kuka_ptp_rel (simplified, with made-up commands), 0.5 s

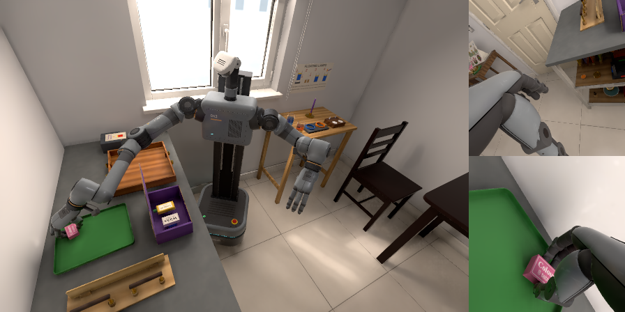R joints 49 52 -43 55 34 -67 50, 702 -529 28, -13 -15 -98, 78 -62 -1, 32, tips 17 23 123, 26 72 125, 6 73 124, -13 40 64. L joints 2 61 21 130 72 -89 10, 481 358 202, 0 0 -100, -94 34 0, 96, tips 17 13 122, 29 -106 123, 6 -107 125, -18 -107 121. Torso joints 564. Base. Camera 1098 133 860, -78 -6 -62, -14 99 9

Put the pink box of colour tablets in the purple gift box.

R: PTP_REL {A1 1.57, A2 2.27, A3 2.06, A4 3.32, A5 1.15, A6 -4.47, A7 -1.77}
R: GRIP(16.9)
R: SET_thumb({thumb_x -0.6, thumb_y 1.3, thumb_z 0.3})
R: SET_index({index_x -0.8, index_y -2.7, index_z -0.5})
R: SET_middle({middle_x 0.0, middle_y -2.5, middle_z -0.1})
R: SET_ring({ring_x -0.1, ring_y 0.1, ring_z -4.4})
L: PTP_REL {A1 0.08, A2 0.05, A3 -0.11, A4 -0.05, A5 -0.02, A6 0.02, A7 0.04}
